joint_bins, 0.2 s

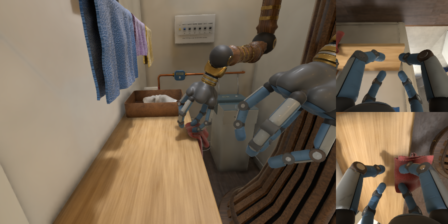R joints -63 -12 18 102 -14 -74 -87, 471 -3 901, 40 -1 -91, -65 70 -29, 57, tips 0 -38 179, 38 0 179, 0 38 179, -38 0 179. L joints -56 -59 24 132 -3 -52 4, 358 330 1003, 53 0 -85, -60 70 -37, 55, tips 0 38 179, 38 0 179, 0 -38 179, -38 0 179. Torso joints 667. Base. Camera 534 632 1202, 3 -93 -36, -100 -2 -3

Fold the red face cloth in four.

128 128 128 128 128 128 128 77 128 128 128 128 128 128 128 128 128 128 128 128 128 128 128 128 128 128 128 73 128 128 128 128 128 128 128 128 128 128 128 128 128 128 128 128
